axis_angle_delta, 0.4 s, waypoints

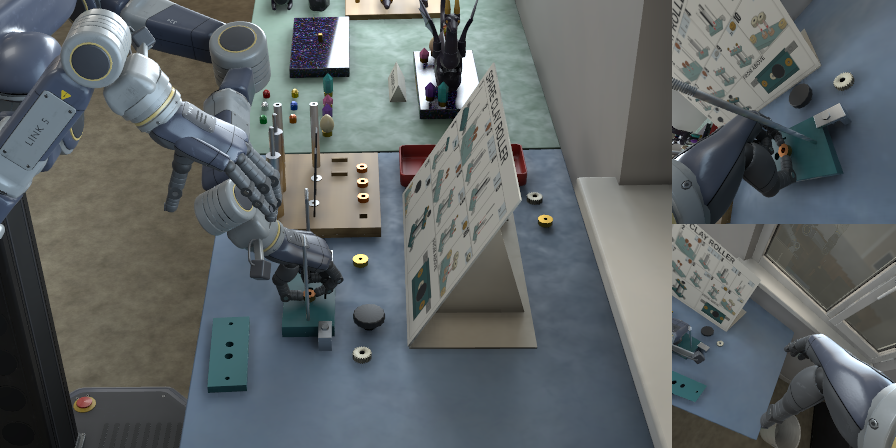R 361 -472 386, 0 0 -100, 100 0 0, 96, tips 15 -12 123, 21 106 124, 4 106 125, -13 107 122, -28 104 102. L 440 -187 21, -1 16 -99, -96 -26 -3, 7, tips 18 -31 106, 18 -61 107, 6 -44 66, -10 -41 59, -21 -41 53. Base. Camera 531 -1569 1100, -3 83 -56, 100 1 -3

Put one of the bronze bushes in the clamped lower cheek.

left position: 0.0 0.0 -0.4; gripper: 1.3; thumb: 0.0 0.5 0.1; index: 0.0 -0.4 0.0; middle: 0.0 0.0 0.0; ring: 0.0 0.0 0.0; little: 0.0 0.0 0.0
base: 0.0 0.0 0.0
